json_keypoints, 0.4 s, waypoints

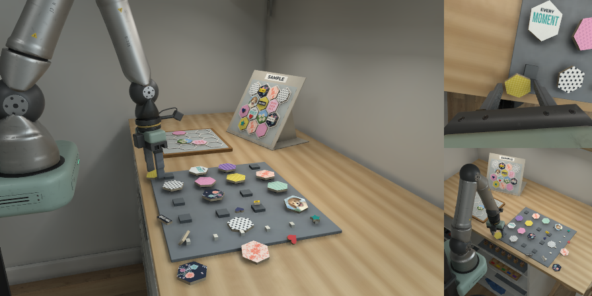R 352 15 847, 7 -5 -100, 28 -96 7, 62. Camera 264 -940 1230, 27 91 -32, 96 -29 0
{"arm": {"points": [344.0, 21.2, 966.2, 340.7, 54.7, 843.9, 363.9, -24.0, 849.4]}}

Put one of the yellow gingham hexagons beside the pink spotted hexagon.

{"arm": {"points": [343.9, 20.9, 966.2, 342.5, 49.5, 844.3, 362.1, -18.9, 848.9]}}
